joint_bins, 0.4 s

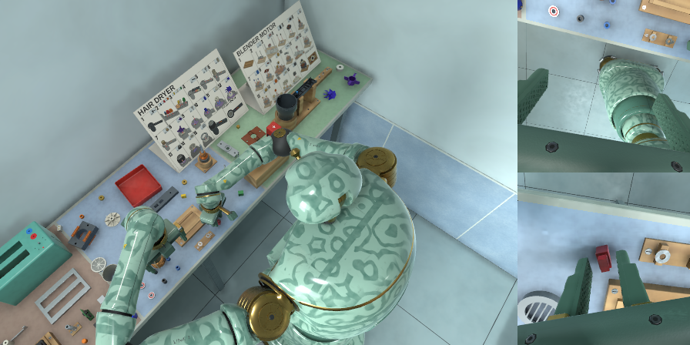R joints 81 -1 -92 78 -139 102 27, 449 73 834, 0 0 -100, -37 93 0, 27. L joints 129 64 -108 123 142 -111 94, 399 283 1052, 0 0 -100, 0 -100 0, 110. Torso joints 294. Base. Camera -28 328 2029, 35 -36 -86, -76 -65 -4

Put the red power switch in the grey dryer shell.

124 127 126 124 127 124 128 62 128 128 128 128 128 128 128 255 128 128 128 128
